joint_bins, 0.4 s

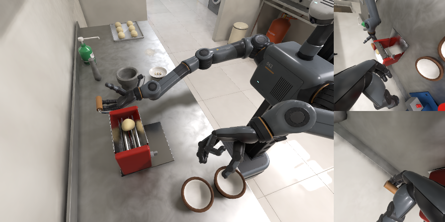R joints 75 30 -81 38 -17 -23 -65, 915 -164 173, 86 -1 52, 52 2 -86, 96, tips 17 -13 122, 29 105 124, 6 107 125, -18 106 121. L joints 124 95 -113 122 71 -44 -24, 635 290 253, 66 51 -55, -45 85 25, 50, tips 17 -13 124, 27 -80 125, 6 -80 124, -13 -40 67. Torso joints 552. Camera 822 410 689, -22 -60 -77, -95 31 2

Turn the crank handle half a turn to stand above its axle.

120 150 140 166 88 103 150 227 128 128 128 128 128 128 128 128 128 128 128 128 128 128 128 128 128 128 128 133 128 128 128 128 128 128 128 128 128 128 128 128 128
